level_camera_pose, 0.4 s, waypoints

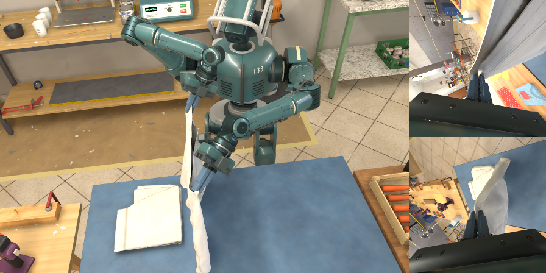R -103 791 907, -45 86 -24, 87 48 9, 4. L -69 795 571, -55 49 -68, 62 78 6, 3. Base. Camera 1289, -4 72 70, 100 6 0
R474698477455586476587548509004 L483699393445549432562578506003 B500500500

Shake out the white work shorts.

R483708478458588475589545509006 L491709394448552433567574506004
